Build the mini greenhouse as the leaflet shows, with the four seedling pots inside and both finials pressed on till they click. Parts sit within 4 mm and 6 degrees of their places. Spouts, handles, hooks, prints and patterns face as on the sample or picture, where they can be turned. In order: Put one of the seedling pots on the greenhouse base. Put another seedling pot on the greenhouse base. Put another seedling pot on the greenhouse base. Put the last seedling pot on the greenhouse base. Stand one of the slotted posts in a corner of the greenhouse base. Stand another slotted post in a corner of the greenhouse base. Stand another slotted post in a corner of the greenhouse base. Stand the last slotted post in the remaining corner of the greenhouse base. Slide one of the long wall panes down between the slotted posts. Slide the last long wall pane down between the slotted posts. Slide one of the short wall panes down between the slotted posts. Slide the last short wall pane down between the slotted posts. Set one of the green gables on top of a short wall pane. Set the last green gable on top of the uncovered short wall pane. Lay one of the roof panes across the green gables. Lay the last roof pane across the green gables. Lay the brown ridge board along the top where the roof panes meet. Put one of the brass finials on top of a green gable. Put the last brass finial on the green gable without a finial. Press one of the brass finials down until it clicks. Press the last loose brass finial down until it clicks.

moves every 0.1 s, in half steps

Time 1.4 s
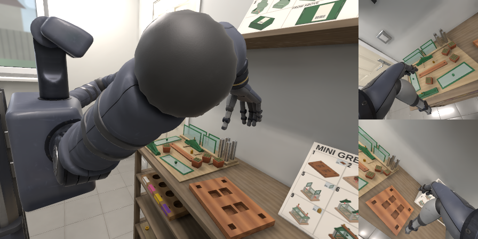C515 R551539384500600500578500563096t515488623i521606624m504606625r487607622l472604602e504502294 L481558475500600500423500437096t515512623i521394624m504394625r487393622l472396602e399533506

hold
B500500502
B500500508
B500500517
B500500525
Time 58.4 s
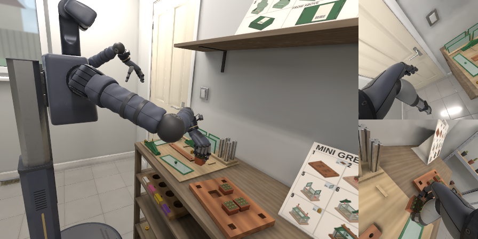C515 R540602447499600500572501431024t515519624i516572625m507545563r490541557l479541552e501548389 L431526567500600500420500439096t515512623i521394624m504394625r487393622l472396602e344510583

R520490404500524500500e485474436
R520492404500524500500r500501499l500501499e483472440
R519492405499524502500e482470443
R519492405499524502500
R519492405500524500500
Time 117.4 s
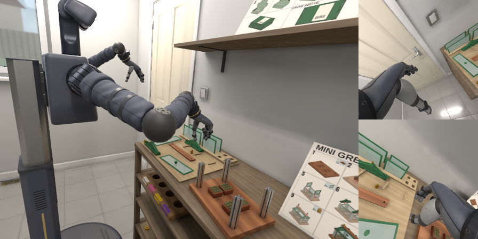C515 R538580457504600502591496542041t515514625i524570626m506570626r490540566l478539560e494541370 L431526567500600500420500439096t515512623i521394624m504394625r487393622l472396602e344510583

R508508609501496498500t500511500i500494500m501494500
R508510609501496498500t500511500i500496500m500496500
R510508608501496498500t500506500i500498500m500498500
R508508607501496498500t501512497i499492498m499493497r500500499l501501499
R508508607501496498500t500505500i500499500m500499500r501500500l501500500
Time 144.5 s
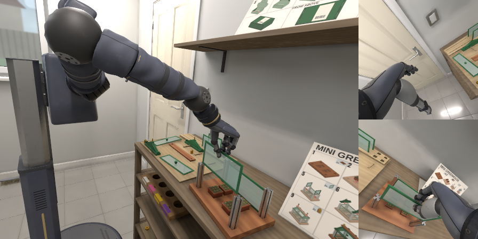C515 R544567388508600501592492538000t516540624i524553625m507554624r490543556l478542551e455492340 L431526567500600500420500439096t515512623i521394624m504394625r487393622l472396602e344510583

R500502500
R500508500
R498510499
R498508499
hold
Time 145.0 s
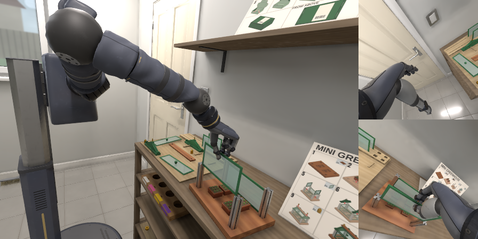C515 R544569388508600501592492538000t516540624i524553625m507554624r490543556l478542551e455492340 L431526567500600500420500439096t515512623i521394624m504394625r487393622l472396602e344510583

hold
hold
R500518500
R500538500
R500550500
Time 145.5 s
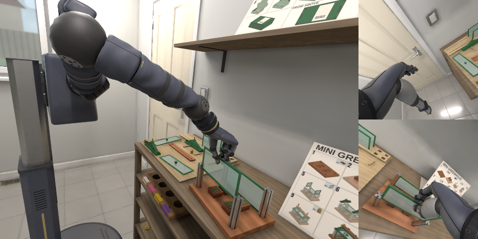C515 R544575388508600501592492538000t516540624i524553625m507554624r490543556l478542551e457493340 L431526567500600500420500439096t515512623i521394624m504394625r487393622l472396602e344510583

R501554498
R501556498501502498500
R498554499
R498550499
R498546499
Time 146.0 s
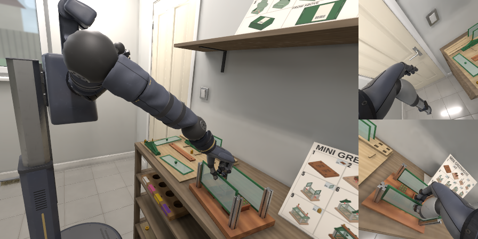C515 R544590388508600501593492537000t516540624i524553625m507554624r490543556l478542551e461500340 L431526567500600500420500439096t515512623i521394624m504394625r487393622l472396602e344510583

R500534500
R500522500
R500518500
R500514500
R498508499
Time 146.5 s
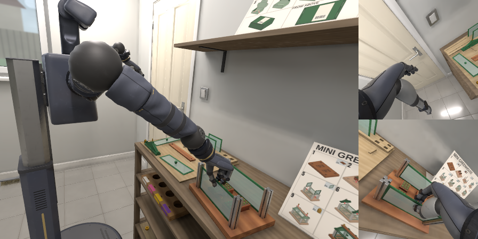C515 R544595388509600501593492537000t516540624i524553625m507554624r490543556l478542551e464504340 L431526567500600500420500439096t515512623i521394624m504394625r487393622l472396602e344510583

R500502500
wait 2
Rt501508498i498495499m499497499
Rt499500500i500499500m500499500
Rt500498500i500501500m500501500
Rt500498500i501503500m500503500
Rt501497500i500504500m500504500
